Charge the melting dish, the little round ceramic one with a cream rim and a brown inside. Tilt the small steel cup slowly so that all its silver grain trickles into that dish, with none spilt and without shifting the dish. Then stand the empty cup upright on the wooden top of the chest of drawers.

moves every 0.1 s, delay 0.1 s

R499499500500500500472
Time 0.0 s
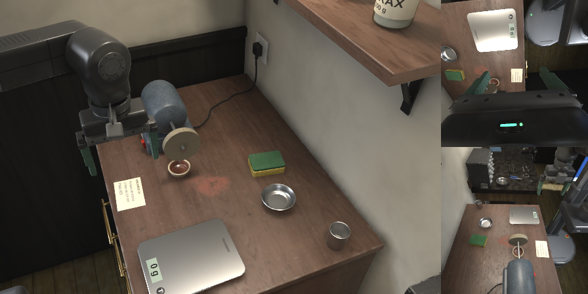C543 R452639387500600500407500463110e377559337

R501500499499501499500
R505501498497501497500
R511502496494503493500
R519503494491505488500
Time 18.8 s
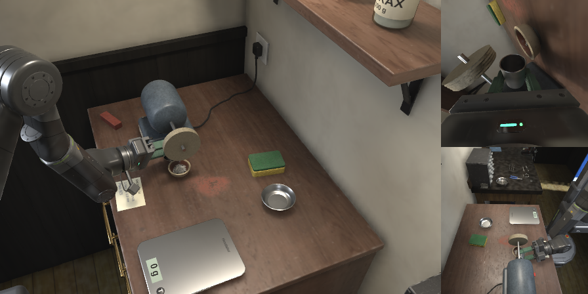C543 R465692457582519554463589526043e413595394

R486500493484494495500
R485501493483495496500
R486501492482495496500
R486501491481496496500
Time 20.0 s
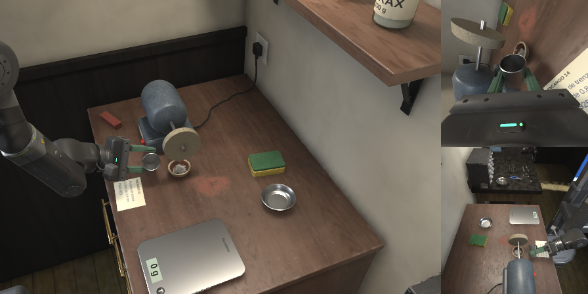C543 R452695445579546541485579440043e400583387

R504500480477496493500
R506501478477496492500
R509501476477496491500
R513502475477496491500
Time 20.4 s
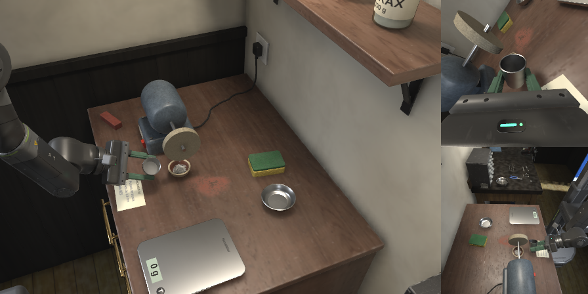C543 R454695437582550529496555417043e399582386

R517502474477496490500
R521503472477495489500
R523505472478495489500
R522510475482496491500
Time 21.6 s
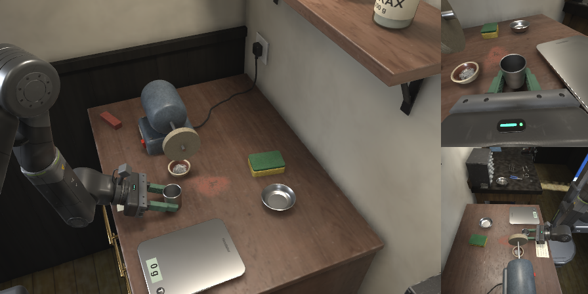C543 R470704417591539514515500401043e415592389

hold
hold
hold
hold
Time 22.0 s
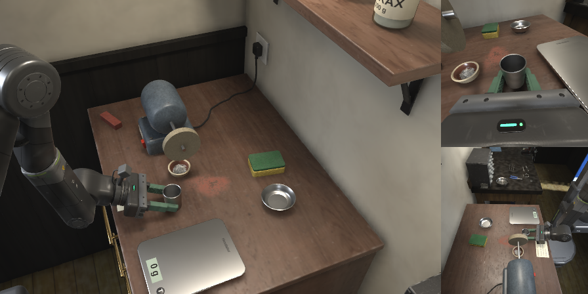C543 R470704417591539515516500401043e415592389

hold
hold
hold
hold
R496497499
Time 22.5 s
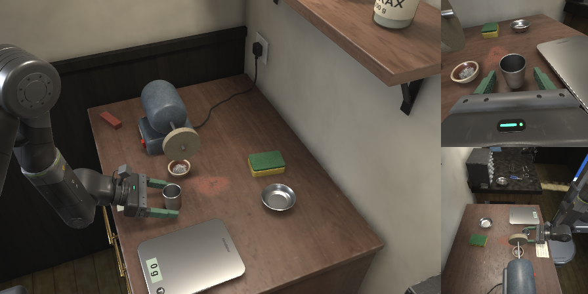C543 R470704417591539515516500401082e415592389

R491494498
R485487497
R481481497
R479475496
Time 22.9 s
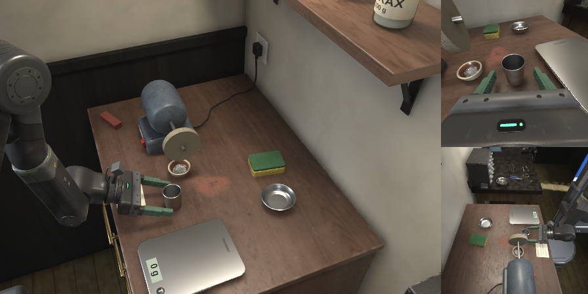C543 R466702417591539515516500401082e412590389

R478471496
R479468497
R482466497
R486468497
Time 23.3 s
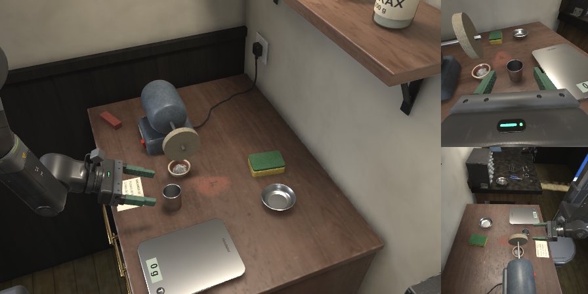C543 R457690415591539515516500401082e400579382

R489473497
R493480499
R495487499
R498494499
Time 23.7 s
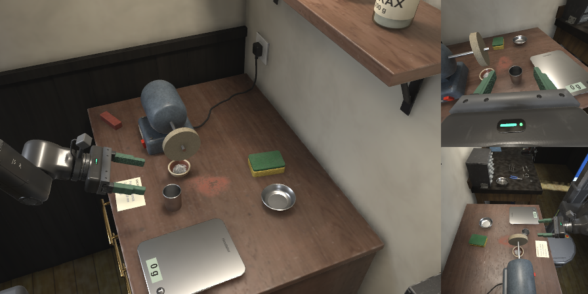C543 R452678414591539515516500401082e390571373

R499498499
hold
hold
hold
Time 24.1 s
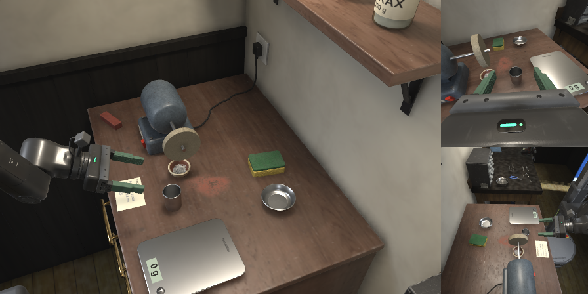C543 R452677414591539515516500401082e389570372

hold
hold
hold
hold
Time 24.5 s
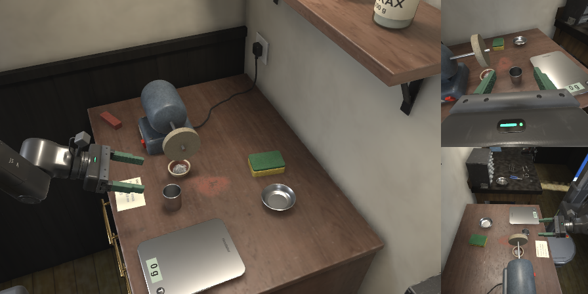C543 R452677414591539515516500401082e389570372

done
